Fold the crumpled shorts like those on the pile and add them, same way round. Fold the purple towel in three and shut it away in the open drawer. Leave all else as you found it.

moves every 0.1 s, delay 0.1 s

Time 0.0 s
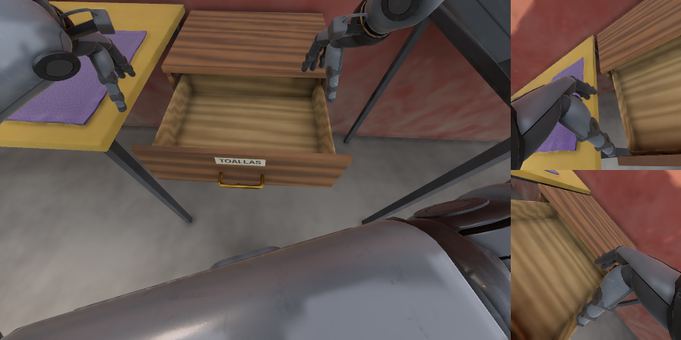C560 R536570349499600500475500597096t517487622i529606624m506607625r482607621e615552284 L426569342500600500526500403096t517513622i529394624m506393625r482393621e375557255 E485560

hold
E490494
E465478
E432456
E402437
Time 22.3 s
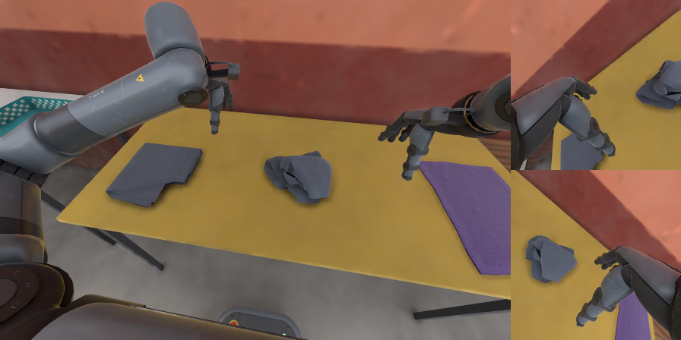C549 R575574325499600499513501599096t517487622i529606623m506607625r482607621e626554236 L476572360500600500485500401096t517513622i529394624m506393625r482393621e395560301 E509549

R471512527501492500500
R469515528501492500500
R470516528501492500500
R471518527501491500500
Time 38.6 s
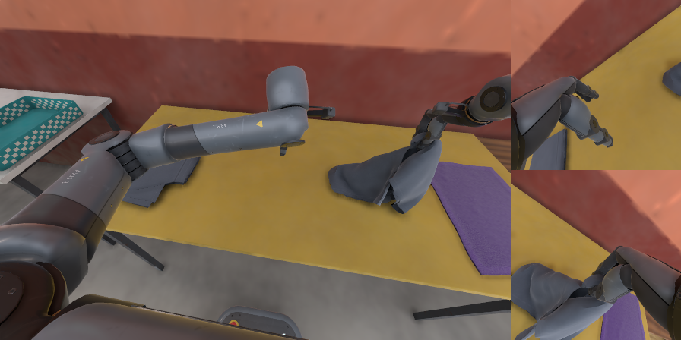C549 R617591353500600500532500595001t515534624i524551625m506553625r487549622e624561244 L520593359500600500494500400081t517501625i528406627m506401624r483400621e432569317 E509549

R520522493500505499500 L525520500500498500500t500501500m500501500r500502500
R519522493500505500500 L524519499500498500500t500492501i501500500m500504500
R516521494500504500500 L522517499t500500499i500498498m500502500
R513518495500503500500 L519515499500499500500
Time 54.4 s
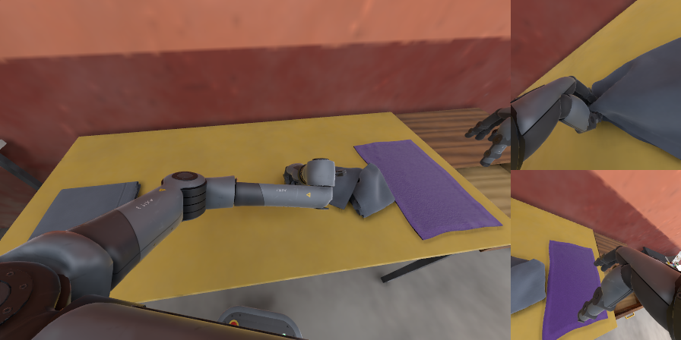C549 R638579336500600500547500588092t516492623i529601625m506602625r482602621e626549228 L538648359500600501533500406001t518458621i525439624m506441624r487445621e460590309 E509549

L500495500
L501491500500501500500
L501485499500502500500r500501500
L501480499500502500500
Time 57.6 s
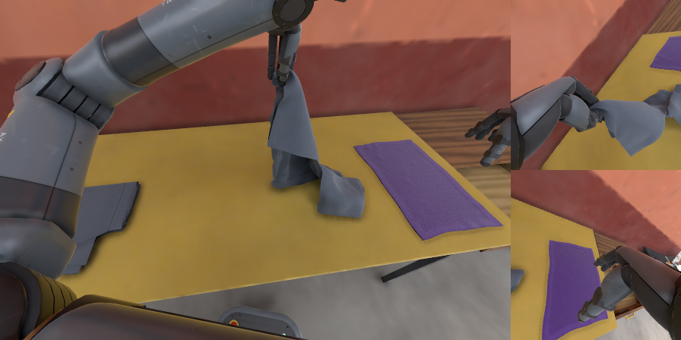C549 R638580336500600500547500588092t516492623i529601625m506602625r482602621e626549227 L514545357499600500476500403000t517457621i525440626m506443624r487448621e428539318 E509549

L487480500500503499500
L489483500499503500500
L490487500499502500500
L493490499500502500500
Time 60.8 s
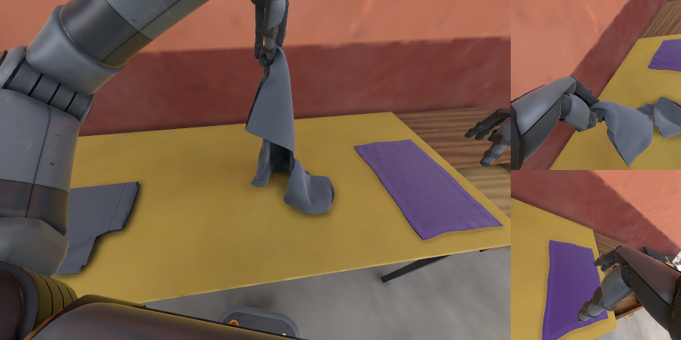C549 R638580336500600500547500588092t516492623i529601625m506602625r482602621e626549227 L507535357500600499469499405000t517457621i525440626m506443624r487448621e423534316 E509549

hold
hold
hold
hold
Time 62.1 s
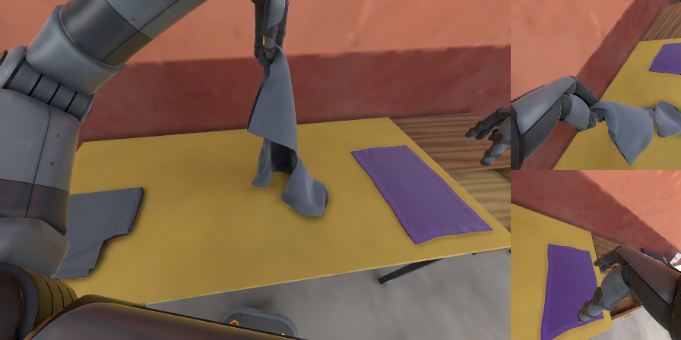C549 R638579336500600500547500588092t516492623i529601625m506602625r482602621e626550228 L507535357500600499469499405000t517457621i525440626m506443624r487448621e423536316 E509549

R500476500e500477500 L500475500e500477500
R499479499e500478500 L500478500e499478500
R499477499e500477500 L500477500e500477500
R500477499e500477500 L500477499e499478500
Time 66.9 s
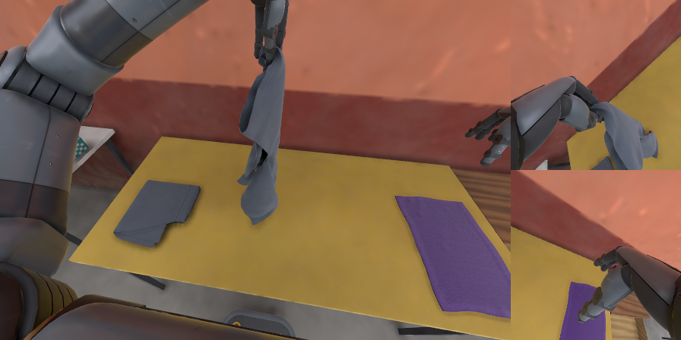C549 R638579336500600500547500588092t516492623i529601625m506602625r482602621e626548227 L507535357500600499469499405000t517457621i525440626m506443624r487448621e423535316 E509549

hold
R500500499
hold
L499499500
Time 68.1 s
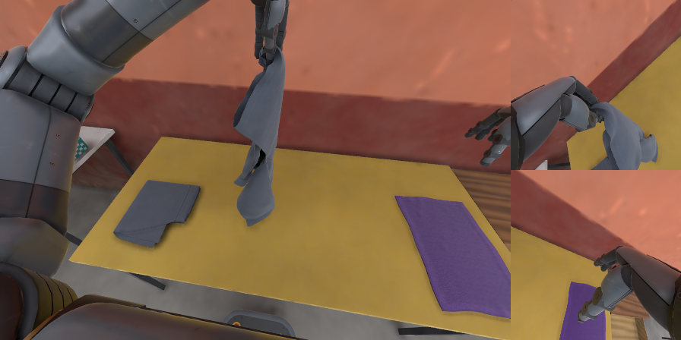C549 R638579336500600500547500588092t516492623i529601625m506602625r482602621e626548227 L507535357500600499469499405000t517457621i525440626m506443624r487448621e423535316 E509549

hold
hold
hold
hold
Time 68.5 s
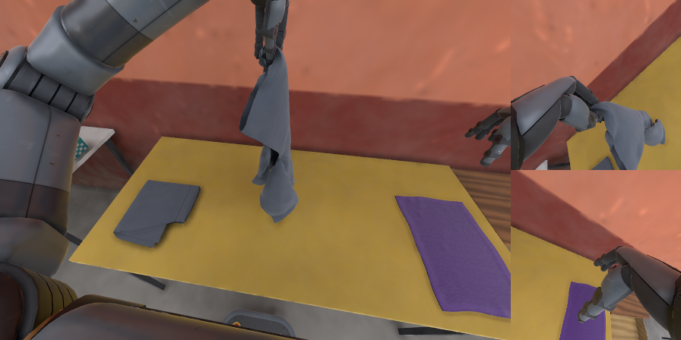C549 R638579336500600500547500588092t516492623i529601625m506602625r482602621e626548227 L507535357500600499469499405000t517457621i525440626m506443624r487448621e423535316 E509549

hold
hold
hold
hold
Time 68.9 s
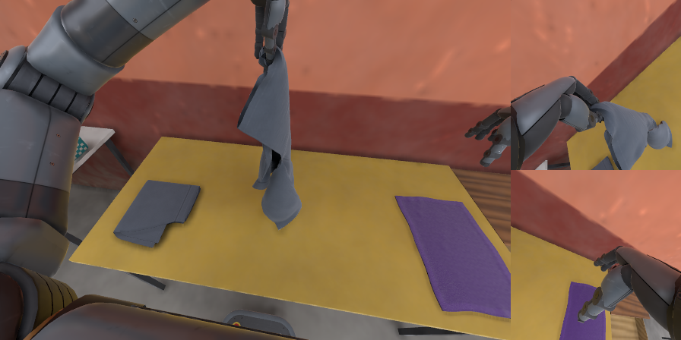C549 R638579336500600500547500588092t516492623i529601625m506602625r482602621e626548227 L507535357500600499469499405000t517457621i525440626m506443624r487448621e423535316 E509549

hold
hold
hold
hold
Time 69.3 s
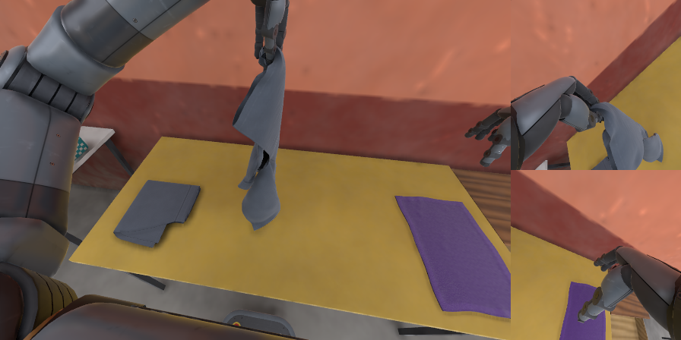C549 R638579336500600500547500588092t516492623i529601625m506602625r482602621e626548227 L507535357500600499469499405000t517457621i525440626m506443624r487448621e423535316 E509549

hold
hold
hold
hold
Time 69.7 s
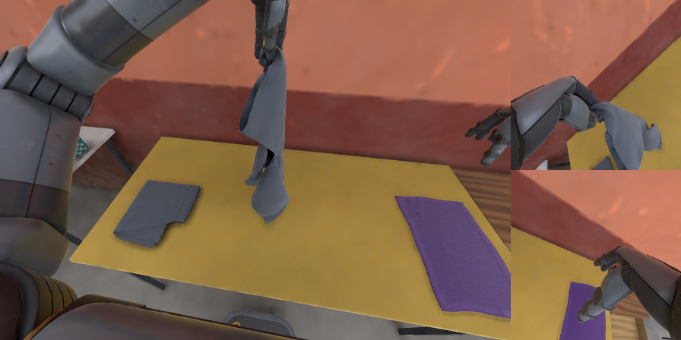C549 R638579336500600500547500588092t516492623i529601625m506602625r482602621e626548227 L507535357500600499469499405000t517457621i525440626m506443624r487448621e423535316 E509549

hold
hold
hold
hold
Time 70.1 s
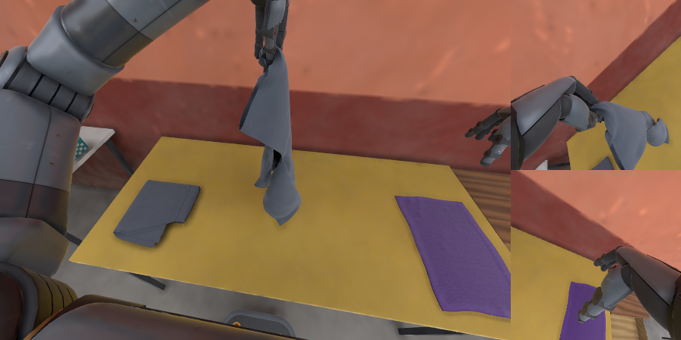C549 R638579336500600500547500588092t516492623i529601625m506602625r482602621e626548227 L507535357500600499469499405000t517457621i525440626m506443624r487448621e423535316 E509549

hold
hold
hold
hold
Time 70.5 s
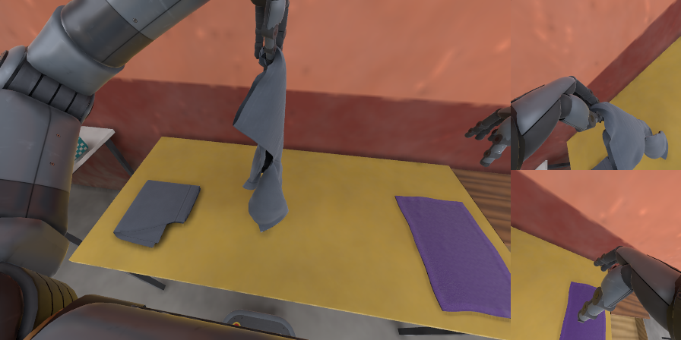C549 R638579336500600500547500588092t516492623i529601625m506602625r482602621e626548227 L507535357500600499469499405000t517457621i525440626m506443624r487448621e423535316 E509549

hold
hold
hold
hold
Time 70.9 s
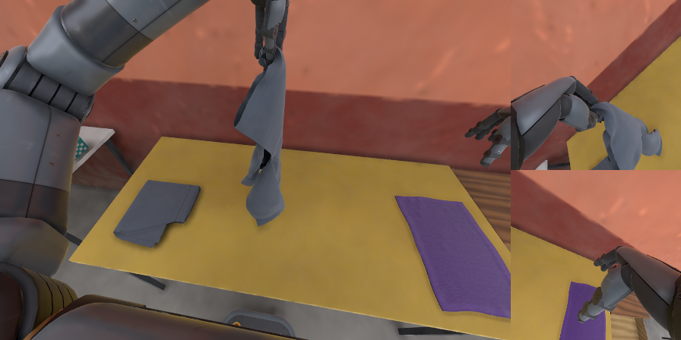C549 R638579336500600500547500588092t516492623i529601625m506602625r482602621e626548227 L507535357500600499469499405000t517457621i525440626m506443624r487448621e423535316 E509549

L500498499
R498501499 L500497499500502500500
R497504497m500500499r500499500 L501496499500504500500
R495505496 L502494499500506500500
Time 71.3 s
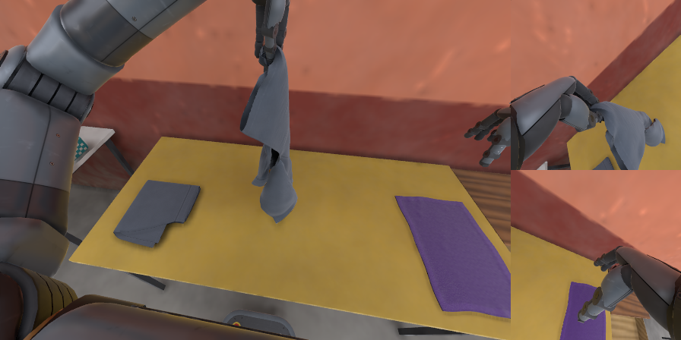C549 R637580336500600500547500588092t516492623i529601625m506602625r482602621e626548227 L507535357499600499468499405000t517457621i525440626m506443624r487448621e423534316 E509549

R494506496t500501500i500499500m500499500 L502493498500507499500
R493507496 L503492498500508499500
R493508496m500498500r500499500 L503492499500509500500
R492509495i500499500m500499500 L504490499501510500500
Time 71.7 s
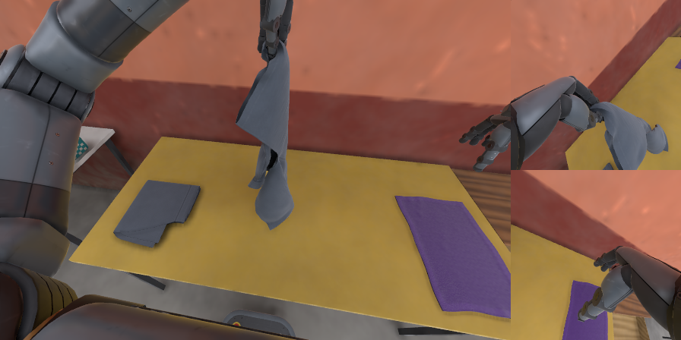C549 R635583335500600500547500588090t517493623i528600625m506601625r483601621e626548225 L508532357500600499457499410000t517457621i525440626m506443624r487448621e423534316 E509549

R491510495t500501500m500499500r500498500 L505490498500511499500
R490511494500499500500t500505501m500499500 L506489498500513499500
R490511494t500502500m500498500r500498500 L505489498500514500500
R490511494t500503501m500499500 L505490498500514500500
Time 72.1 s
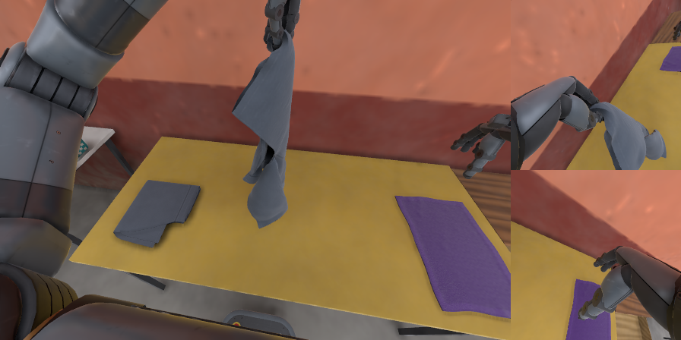C549 R631588332500600500546500589087t517496624i528599625m506599625r483599621e626547222 L511528356500600500442500419000t517457621i525440626m506443624r487448621e425534316 E509549

R490511495t500507501i500497500m500498500r500498500 L506491498500514499500
R491510495t500499500i500499500m500499500r500499500 L507493498501514499500
R491510496t500504500i500499500m500498500r500499500 L506494498500514500500
R491509496t500497499i500500499r500499500 L506495498500514500500
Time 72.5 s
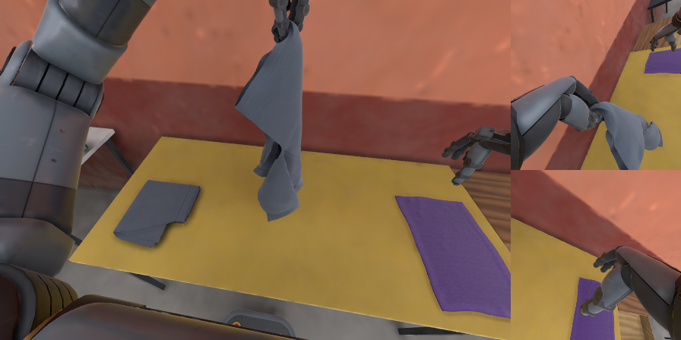C549 R627592330500600500546500589082t517499625i528597625m506598625r483597621e626548220 L513525356500600500426500433000t517457621i525440626m506443624r487448621e427533317 E509549

R491509496500499500500t500501500i500499500 L507497498500515499500
R491508497t500508501i500495501m500496500r500499500 L507499499500515499500
R492507498t500499500i500499500m500499500r500499500 L507499499500514500500
R492508498500499500500t500503500i500497500m500499500r500499500 L507499498500514500500
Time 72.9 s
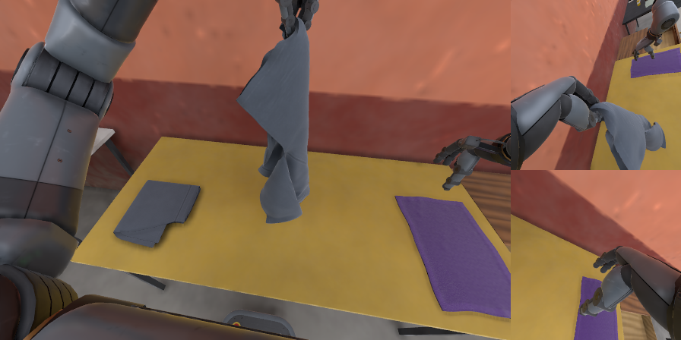C549 R623596329500600500546500589075t517503625i528594626m506595625r483596621e626549219 L516524355500600500413500451000t517457621i525440626m506443624r487448621e430534318 E509549

R492508498t500495499i500502499r500499500 L507499498500514500500m500508497
R492507498t500499500i500501500m500499500r500499500e500505500 L507499498500515500500
R492507498500499500500t500504500i500498500m500497500r500498500 L507498498500515500500i498520492e510498501
R493507498t500499500i500499500m500499500r500499500 L508499498500514499500r500501500e510496502
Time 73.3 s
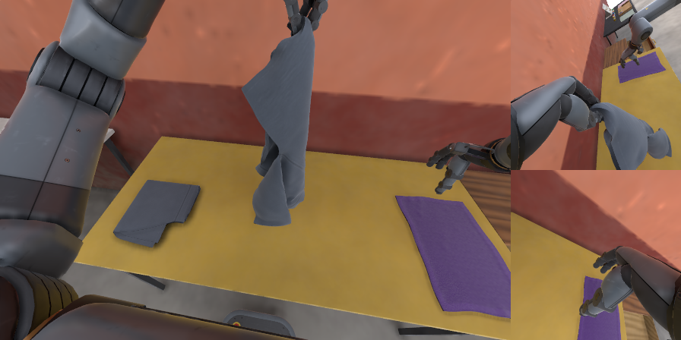C549 R620599329500600500545500589078t517500624i528595625m506594625r483595621e626549219 L519524355500600500404500471000t517457621i525440626m506444624r487448621e435534319 E509549

R494506497t500504500i500497500m500499500r500499500 L508499498500514499500e511497502
R493507497t500497499i500501500 L508500498500514500500e513498501
R493506498500499500500t500503500i500498500m500498500r500499500 L508498498500514500500
R494506499t500497499i500500499m500501500 L508499498500515500500
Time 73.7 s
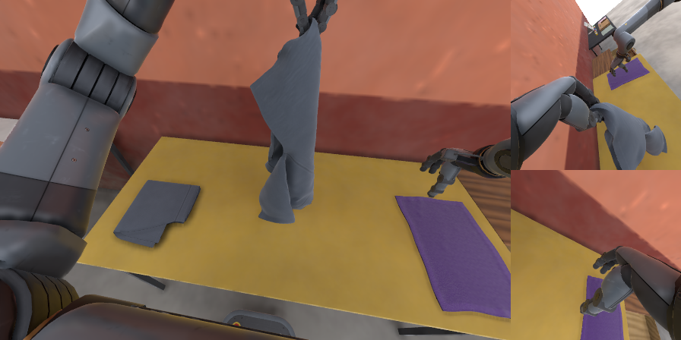C549 R617602328500600500544500590074t517502624i528593625m506593625r483594621e626550218 L523524354500600500400500492000t517457621i525440626m506444624r487449621e439533319 E509549

R494505499500499500500t500499500m500501500r500499500 L508499499500515500500
R494504499i500501500m500501500 L509499499500514500500
R494504498500499500500i500499500r500499500 L508498498500513500500
R495504498i500499500m500499500 L507498498500513500500
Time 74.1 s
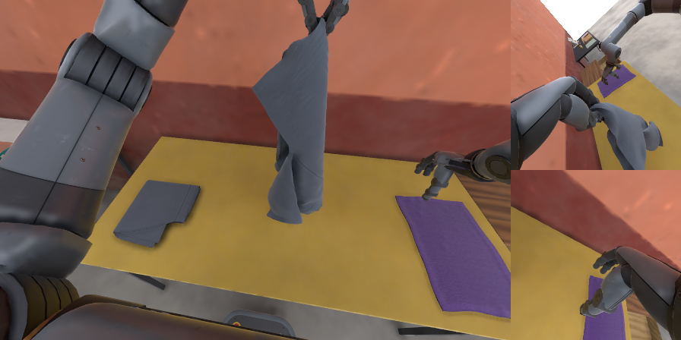C549 R614605327501600500543500590075t517501624i528593625m506593625r483593621e626551218 L527524353500600500401500513000t517457621i525440626m506444624r487449621e446532319 E509549

R496503498i500499500r500499500 L507499498499512500500
R496502499t500502500i500498500 L507499498500511500500
R496502499500499500500t500500499i500500501m500499500r500499500 L506499499500509500500
R497502499t500501500i500498500 L505499499500508500500
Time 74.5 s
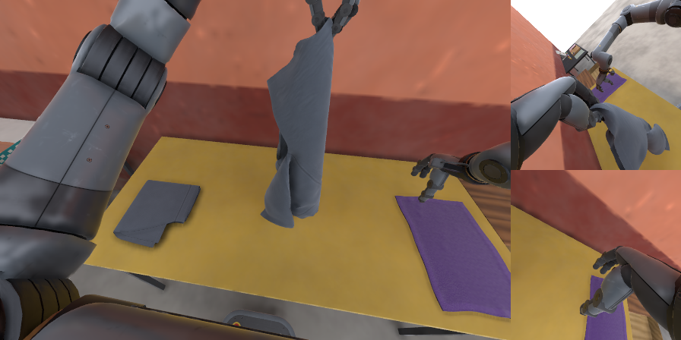C549 R613606327501600500542500591073t517502624i528591625m506592625r483592621e626551219 L530524353500600500405500531000t517457621i525440626m506444624r487449621e453530318 E509549

R498501499i500501500 L504499498500507500500i498521491
R498501499 L503499499500506500500
L503499499500505500500
L501499499500503500500
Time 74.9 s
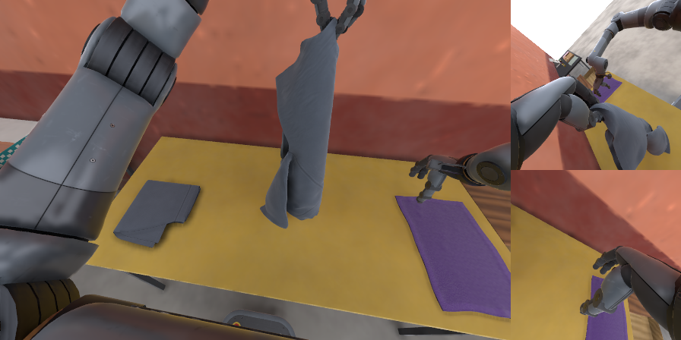C549 R612607327501600500542500591073t517502624i528591625m506592625r483592621e626551219 L532524353500600500408500540000t517457621i525441626m506444624r487449621e457528317 E509549

hold
hold
hold
hold
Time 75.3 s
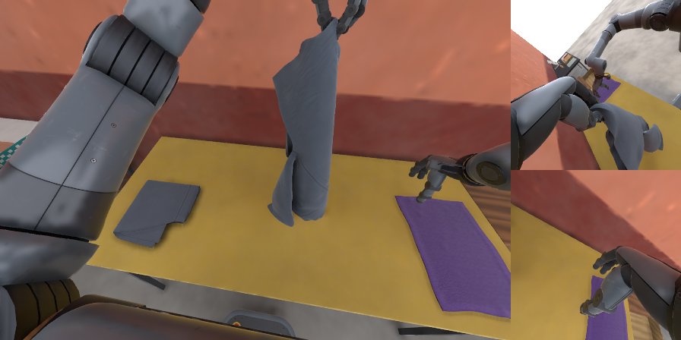C549 R612607327501600500542500591073t517502624i528592625m506592625r483592621e626551219 L532524352500600500409500542000t517457621i525441626m506444624r487449621e459527317 E509549

hold
hold
hold
R499499499
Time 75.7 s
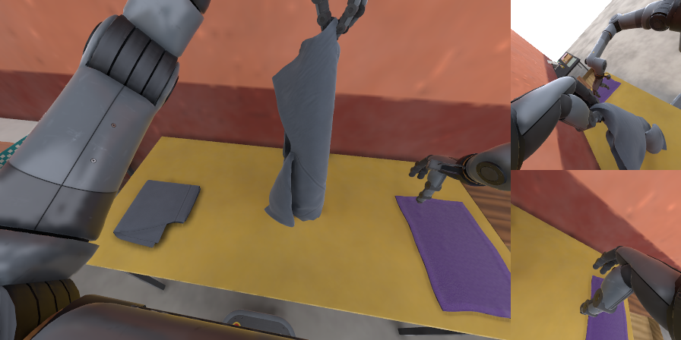C549 R612607327501600500542500591073t517502624i528592625m506592625r483592621e626551219 L532524353500600500409500541000t517457621i525441626m506444624r487449621e458527317 E509549

hold
hold
hold
hold
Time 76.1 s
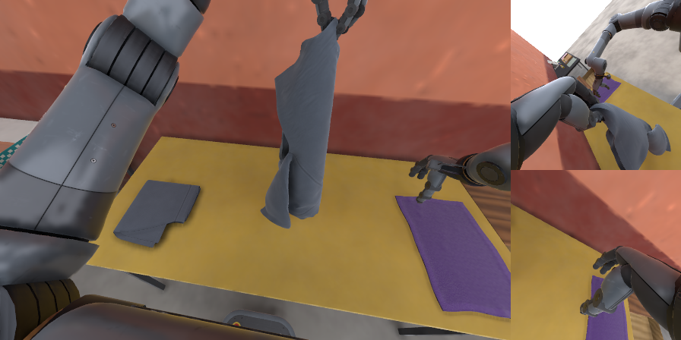C549 R612607327501600500542500591073t517502624i528592625m506592625r483592621e626551218 L532524353500600500409500541000t517457621i525441626m506444624r487449621e459527317 E509549

hold
hold
hold
hold
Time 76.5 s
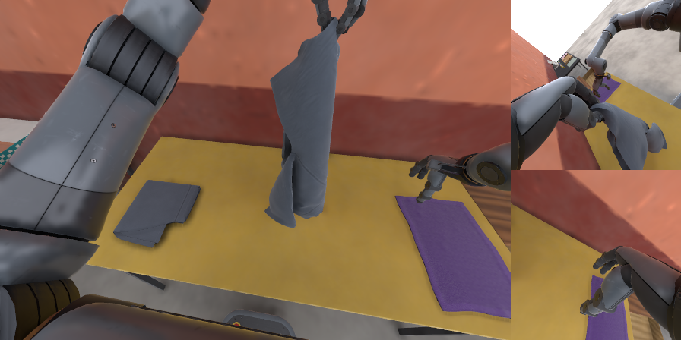C549 R611607327501600500542500591073t517502624i528592625m506592625r483592621e626551218 L532524353500600500409500541000t517457621i525441626m506444624r487449621e458527317 E509549

hold
hold
hold
hold
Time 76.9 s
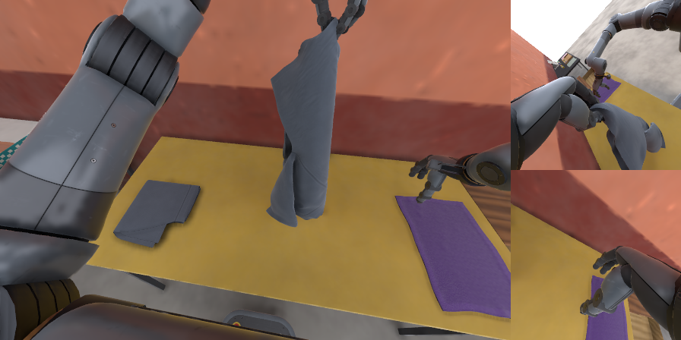C549 R611607327501600500542500591073t517502624i528592625m506592625r483592621e626551218 L532524353500600500409500541000t517457621i525441626m506444624r487449621e458527317 E509549

hold
hold
hold
hold
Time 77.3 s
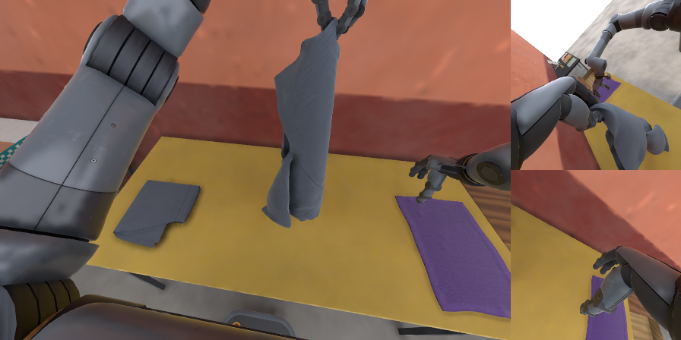C549 R611607327501600500542500591073t517502624i528592625m506592625r483592621e626551218 L532524353500600500409500541000t517457621i525441626m506444624r487449621e458527317 E509549

hold
hold
hold
hold
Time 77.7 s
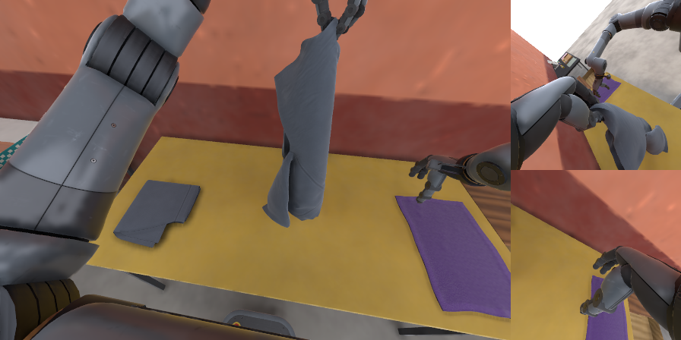C549 R611607327501600500542500591073t517502624i528592625m506592625r483592621e626551218 L532524353500600500409500541000t517457621i525441626m506444624r487449621e458527317 E509549

hold
hold
hold
hold
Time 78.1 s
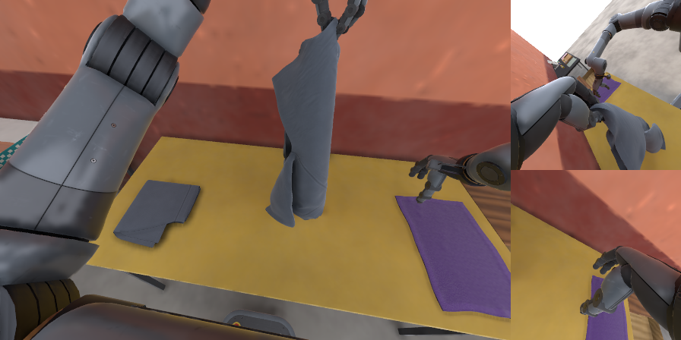C549 R611607327501600500542500591073t517502624i528592625m506592625r483592621e626551218 L532524353500600500409500541000t517457621i525441626m506444624r487449621e458527317 E509549

hold
hold
hold
hold
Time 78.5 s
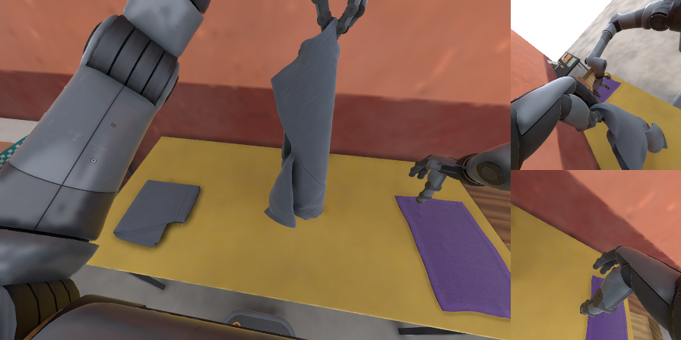C549 R611607327501600500542500591073t517502624i528592625m506592625r483592621e626551218 L532524353500600500409500541000t517457621i525441626m506444624r487449621e458527317 E509549

hold
hold
hold
hold
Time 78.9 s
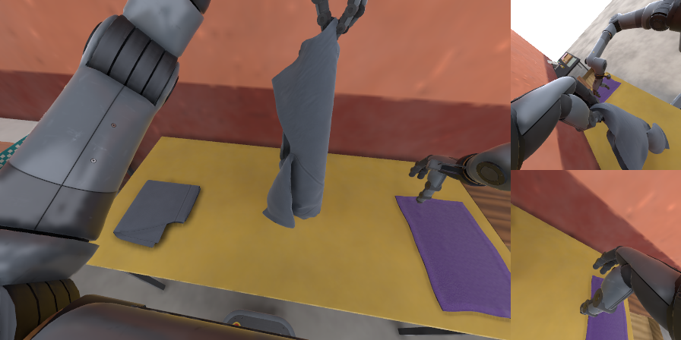C549 R611607327501600500542500591073t517502624i528592625m506592625r483592621e626551218 L532524353500600500409500541000t517457621i525441626m506444624r487449621e458527317 E509549

hold
hold
hold
hold
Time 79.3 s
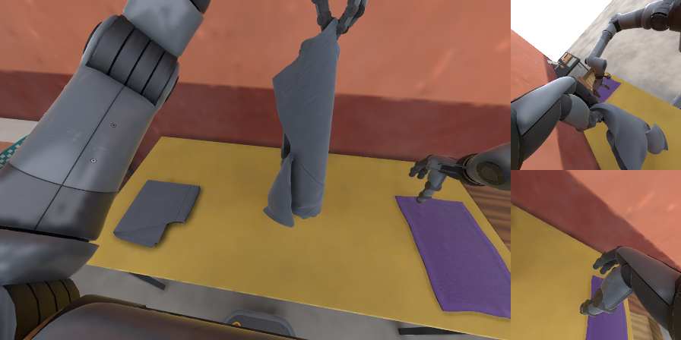C549 R611607327501600500542500591073t517502624i528592625m506592625r483592621e626551218 L532524353500600500409500541000t517457621i525441626m506444624r487449621e458527317 E509549

hold
hold
hold
hold
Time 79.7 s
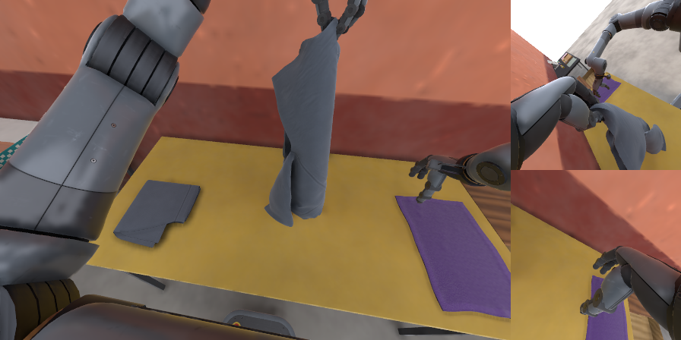C549 R611607327501600500542500591073t517502624i528592625m506592625r483592621e626551218 L532524353500600500409500541000t517457621i525441626m506444624r487449621e458527317 E509549

hold
hold
hold
hold
